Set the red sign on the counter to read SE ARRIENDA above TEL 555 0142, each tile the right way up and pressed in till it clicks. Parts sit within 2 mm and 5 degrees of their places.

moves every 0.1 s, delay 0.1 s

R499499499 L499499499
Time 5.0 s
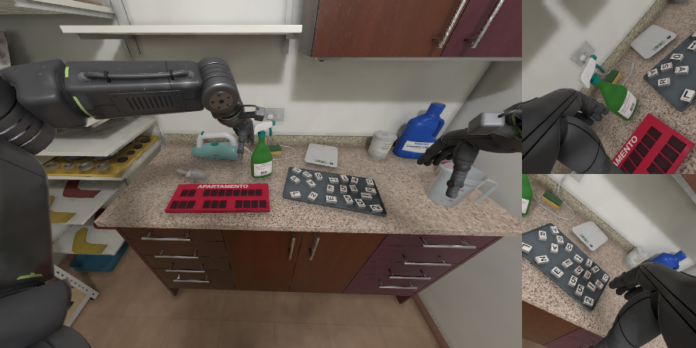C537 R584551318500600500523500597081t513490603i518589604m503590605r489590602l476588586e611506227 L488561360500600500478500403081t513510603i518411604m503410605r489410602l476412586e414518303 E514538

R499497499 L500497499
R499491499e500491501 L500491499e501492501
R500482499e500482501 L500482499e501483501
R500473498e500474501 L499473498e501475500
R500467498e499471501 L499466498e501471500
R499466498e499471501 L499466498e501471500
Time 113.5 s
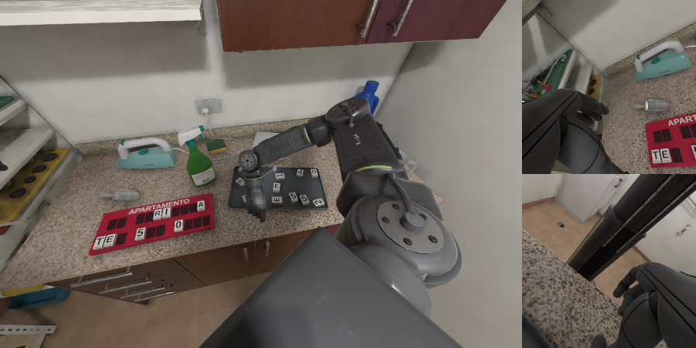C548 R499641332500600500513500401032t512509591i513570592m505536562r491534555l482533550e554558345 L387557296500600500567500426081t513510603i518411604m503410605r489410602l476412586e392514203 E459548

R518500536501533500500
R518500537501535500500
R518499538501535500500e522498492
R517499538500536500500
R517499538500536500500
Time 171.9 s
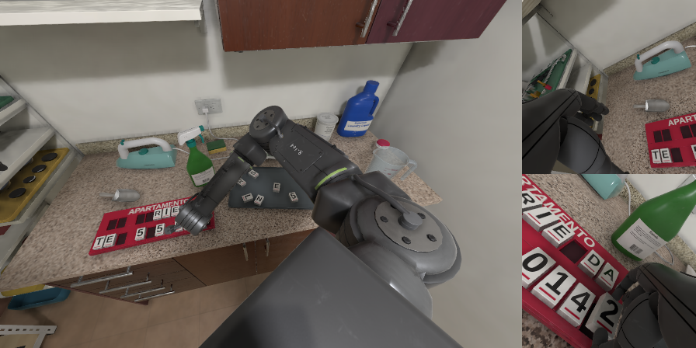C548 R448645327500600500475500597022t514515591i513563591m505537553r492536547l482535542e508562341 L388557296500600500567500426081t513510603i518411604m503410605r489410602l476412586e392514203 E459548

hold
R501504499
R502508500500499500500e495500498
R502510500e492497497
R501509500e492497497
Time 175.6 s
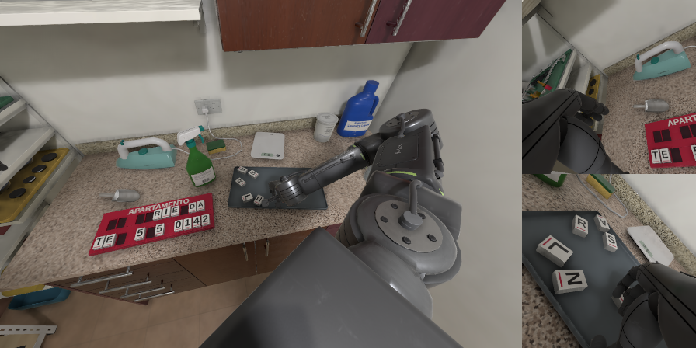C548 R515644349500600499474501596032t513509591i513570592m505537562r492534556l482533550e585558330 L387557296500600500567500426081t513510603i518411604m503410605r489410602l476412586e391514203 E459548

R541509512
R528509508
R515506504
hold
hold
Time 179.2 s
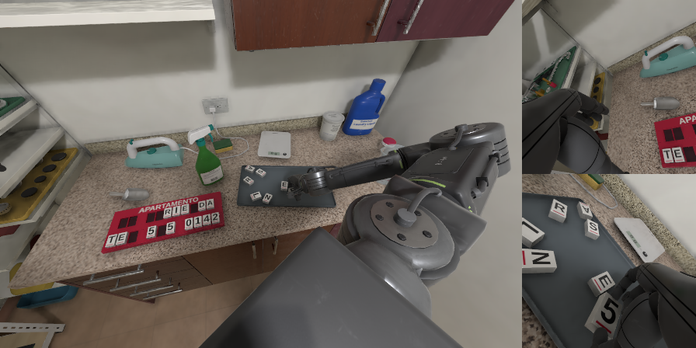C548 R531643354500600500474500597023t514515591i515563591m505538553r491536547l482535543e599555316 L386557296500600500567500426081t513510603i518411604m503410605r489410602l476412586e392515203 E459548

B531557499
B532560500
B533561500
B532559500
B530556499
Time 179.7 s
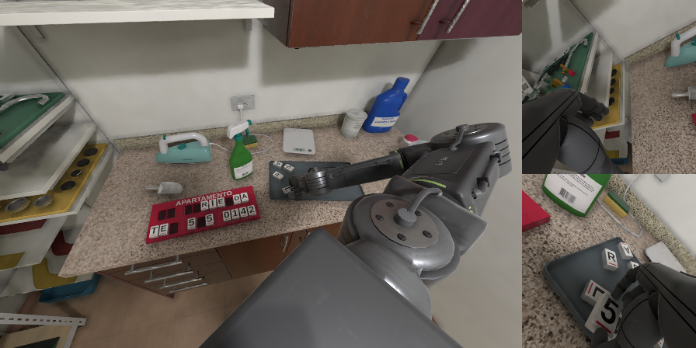C548 R532643355500600500474500597023t514515591i515563591m505538553r491536547l482535543e602555317 L387557296500600500567500426081t513510603i518411604m503410605r489410602l476412586e395514204 E459548

B527550500
B523543500
B519534500
B513525500
B507514500
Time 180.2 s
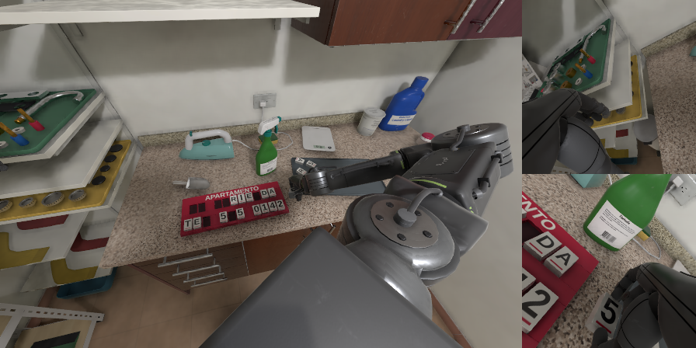C548 R533642355500600500474500597023t514515591i515563591m505538553r491536547l482535543e602555316 L388558296500600500567500426081t513510603i518411604m503410605r489410602l476412586e395514204 E459548

hold
hold
hold
hold
hold
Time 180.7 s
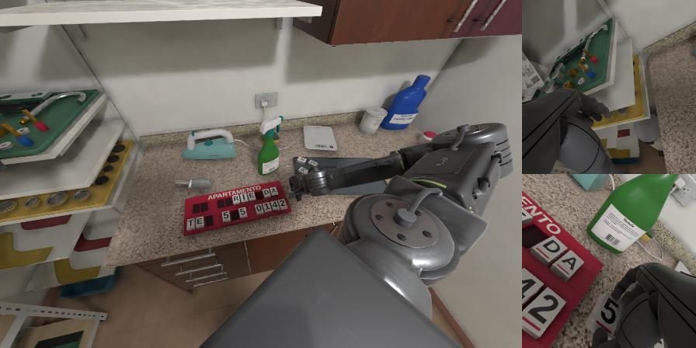C548 R532643354500600500474500597023t514515591i515563591m505538553r491536547l482535543e598555315 L387557296500600500567500426081t513510603i518411604m503410605r489410602l476412586e391514203 E459548

hold
hold
hold
hold
hold
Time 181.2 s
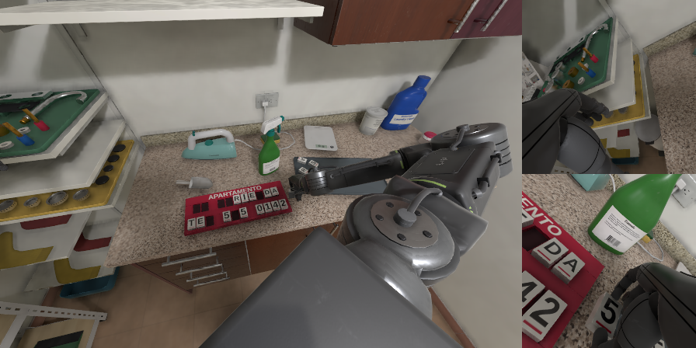C548 R532642355500600500474500597023t514515591i515563591m505538553r491536547l482535543e599555316 L387557296500600500567500426081t513510603i518411604m503410605r489410602l476412586e392514203 E459548

hold
hold
R491498496
R481496492
R466496486
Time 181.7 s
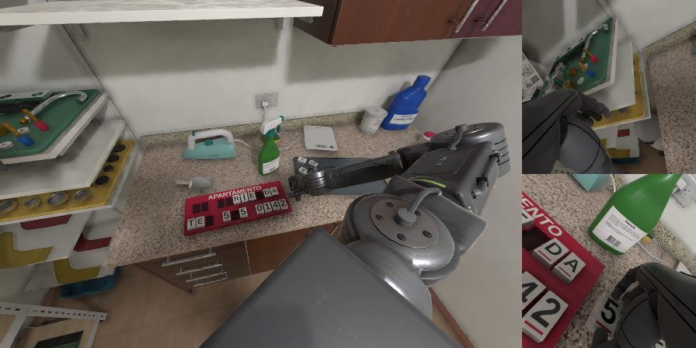C548 R531642354500600500474500597023t514515591i515563591m505538553r491536547l482535543e599555316 L387557296500600500567500426081t513510603i518411604m503410605r489410602l476412586e391514203 E459548

R454498482
R444499478
R438499477
R435499475
R434499475
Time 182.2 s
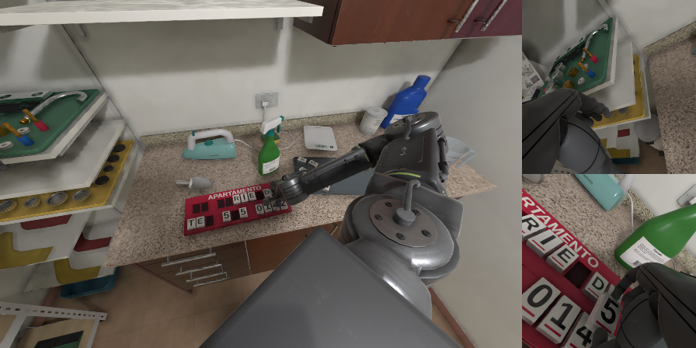C548 R510642346500600500474500597023t514515591i515563591m505538553r491536547l482535543e584559330 L387558296500600500567500426081t513510603i518411604m503410605r489410602l476412586e392514203 E459548

R434501474
R435502474e415508530
R441505476e411496524
R449506480e414488516
R462507486500501500500e435490508
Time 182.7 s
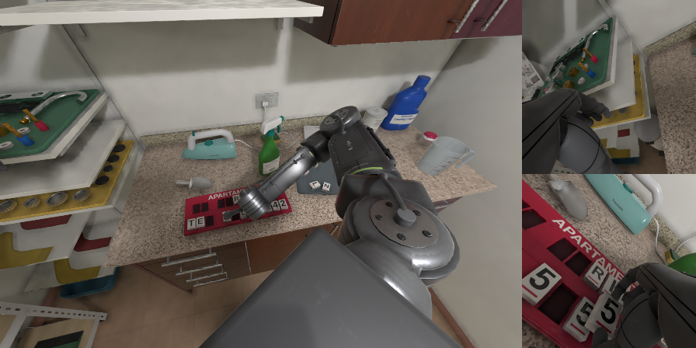C548 R482644335500600500474500597023t514515591i515563591m505538553r491536547l482535543e545562346 L387558296500600500567500426081t513510603i518411604m503410605r489410602l476412586e392514203 E459548

R474505490e455495502
R487503494
hold
R500500499
hold
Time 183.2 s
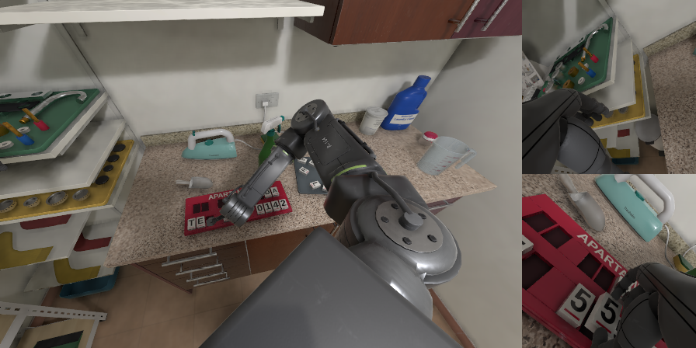C548 R475645333500600500475500597023t514515591i515563591m505538553r491536547l482535543e534561347 L388557296500600500567500426081t513510603i518411604m503410605r489410602l476412586e392514203 E459548

hold
hold
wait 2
R502500500
hold
hold
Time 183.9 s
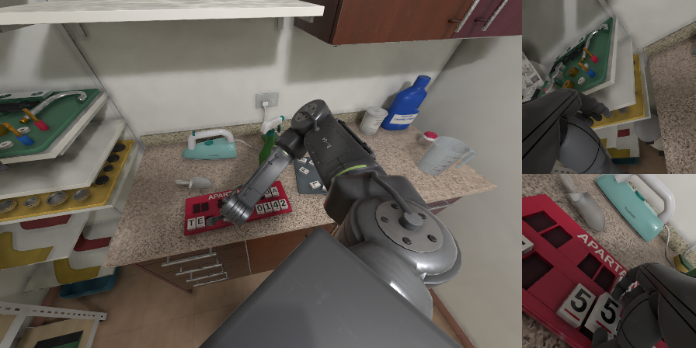C548 R475645333500600499475501597023t514515591i515563591m505538553r491536547l482535543e534561347 L388557296500600500567500426081t513510603i518411604m503410605r489410602l476412586e392514203 E459548

R501499499
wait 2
R502503499501500500500
R502507499
R502510499
R501509499
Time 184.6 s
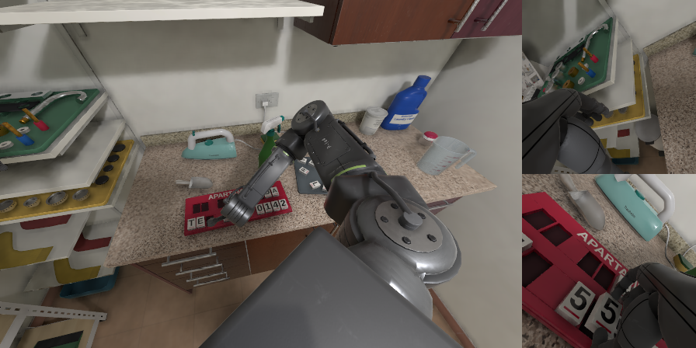C548 R475646333500600500475500597023t514515591i515563591m505538553r491536547l482535543e534562347 L387557296500600500567500426081t513510603i518411604m503410605r489410602l476412586e392514203 E459548

R501508498
R501508499
R501508499
R501507499
R501506499
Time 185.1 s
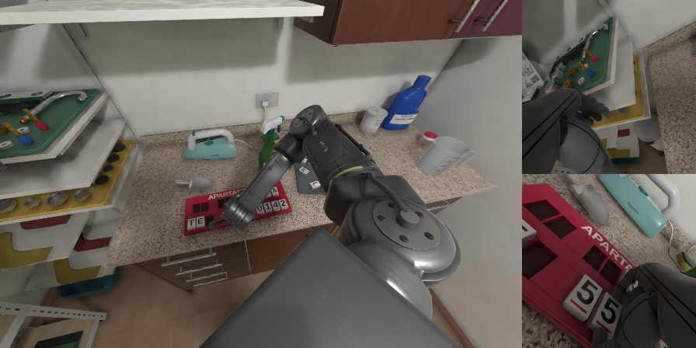C548 R476650333500600500475500597023t514515591i514563591m505538553r491536547l482535543e533564346 L387557296500600500567500426081t513510603i518411604m503410605r489410602l476412586e392514203 E459548

hold
hold
hold
R501501500t501508499i501492499
R501497500t500500501i500499500
Rt500499500i500501500
